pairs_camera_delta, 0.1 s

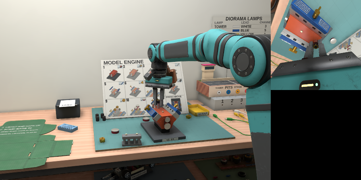R 104 57 1170, 1 97 24, -90 -10 42, 17. Camera 473, -1 -97 -24

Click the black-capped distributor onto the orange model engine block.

position x=+1 y=+10 z=+3 rotation rx=-0.2 ry=+0.1 rz=-0.3 grip=-8
